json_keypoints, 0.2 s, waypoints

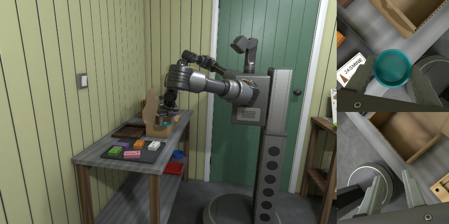R 517 -134 279, 6 44 -90, 90 -42 -15, 30. L 506 188 138, 24 -32 -92, -80 -59 0, 56. Base. Camera 148 1344 522, 28 -93 -25, -96 -28 0
{"right": {"points": [509.8, -186.8, 386.4, 494.5, -123.6, 282.4, 539.7, -144.9, 275.1]}, "left": {"points": [477.6, 226.2, 248.1, 475.5, 165.4, 137.9, 536.6, 210.4, 138.0]}, "base": [0.0, 0.0, 0.000]}

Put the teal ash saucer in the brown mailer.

{"right": {"points": [575.8, -256.6, 384.7, 561.1, -193.8, 280.4, 606.4, -215.0, 273.5]}, "left": {"points": [521.8, 138.1, 241.5, 518.7, 79.7, 131.7, 575.3, 113.5, 131.9]}, "base": [0.1, 0.0, 0.000]}
